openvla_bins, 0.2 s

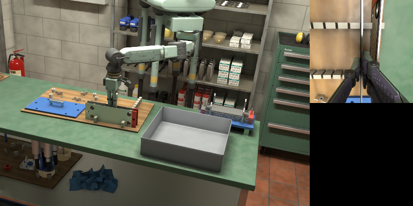R -205 9 1793, -8 91 41, -23 38 -89, 3. Base. Camera 870, 7 -91 -42

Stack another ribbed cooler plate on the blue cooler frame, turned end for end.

129 122 125 128 128 128 0 128 128 128
